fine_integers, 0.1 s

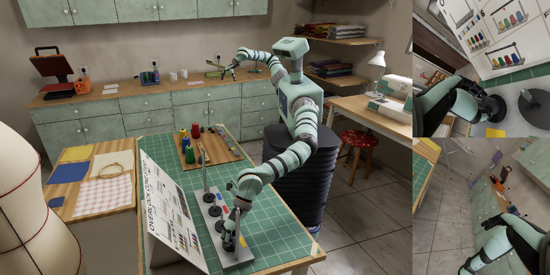R 400 -398 1142, 0 -1 -100, 91 -42 0, 81, tips 13 -10 103, 18 89 104, 3 90 105. L 451 773 921, 0 0 -100, -55 -83 0, 23, tips 12 -22 105, 20 -59 105, 5 -57 105. Base. Camera 488 1316 1607, 5 -88 -48, -100 -3 -4
39971,-39828,114180,26460,16874,-73,8060,1261,-1034,10330,1783,8898,10428,339,8963,10528,45083,77337,92119,-30051,9091,-8,2345,1231,-2172,10453,2030,-5853,10537,508,-5701,10546,0,0,0

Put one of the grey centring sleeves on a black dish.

39960,-39831,114185,26469,16881,-60,8060,1258,-1031,10331,1784,8896,10429,337,8961,10529,45068,77359,92132,-30055,9088,-3,3199,1231,-1672,10452,2030,-6453,10537,508,-6301,10546,-6,-6,0
